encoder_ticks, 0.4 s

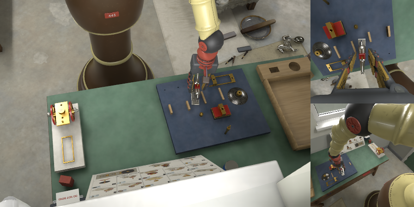R joints -27 37 48 65 0 30 -139, 577 274 95, 0 0 -100, -25 -97 0, 42. Torso joints 405. Camera 1151 -96 1126, -46 16 -88, 26 97 4
1746,2471,2591,2788,2048,2385,467,42,405

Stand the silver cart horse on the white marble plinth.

1746,2471,2591,2789,2048,2385,467,12,405
